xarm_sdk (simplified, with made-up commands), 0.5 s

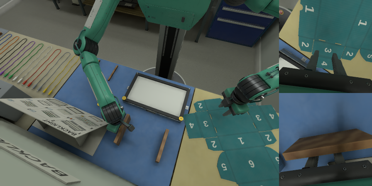R 640 -74 791, 0 0 -100, 100 0 0, 35. L 401 392 901, 0 0 -100, 86 51 0, 35. Base. Camera 793 131 1549, -44 -21 -87, -38 93 -3
right.set_servo_cartesian([640.2, -74.2, 791.0, 180.0, -0.1, 89.8])
right.set_gripper_position(273)
left.set_servo_cartesian([401.3, 392.0, 900.9, -180.0, 0.3, 120.9])
left.set_gripper_position(273)
base.move(0.0, 0.0, 0.0)

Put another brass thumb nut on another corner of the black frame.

right.set_servo_cartesian([640.3, -76.2, 775.0, 179.9, -0.1, 89.8])
left.set_servo_cartesian([401.4, 392.0, 900.8, -180.0, 0.2, 120.9])
base.move(0.1, 0.1, 0.0)
